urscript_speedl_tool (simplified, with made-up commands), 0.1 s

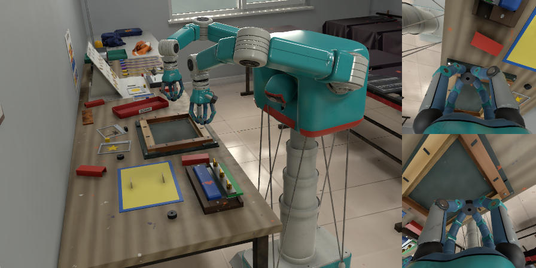R -154 528 1574, 0 100 0, 94 0 34, 22, tips 0 -18 122, 19 0 122, 0 17 123, -17 0 123. L -27 530 1288, -1 100 0, -26 0 -97, 21, tips 0 13 122, 17 0 123, 0 -21 123, -18 0 123. Base. Camera 672, -3 41 91, 100 6 0

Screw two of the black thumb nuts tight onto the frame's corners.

right: speedl(in_tool([0.000, 0.000, 0.000, 0.00, 0.00, 0.00]), a=5)
right: rq_move(242)
right: set_thumb([0.000, 0.000, 0.000])
right: set_index([0.000, 0.000, 0.000])
right: set_middle([0.000, 0.000, 0.000])
right: set_ring([0.000, 0.000, 0.000])
left: speedl(in_tool([0.000, 0.000, 0.000, 0.00, 0.00, 0.00]), a=5)
left: rq_move(243)
left: set_thumb([0.000, 0.000, 0.000])
left: set_index([0.000, 0.000, 0.000])
left: set_middle([0.000, 0.000, 0.000])
left: set_ring([0.000, 0.000, 0.000])
set_base([-0.042, 0.015, -0.33])
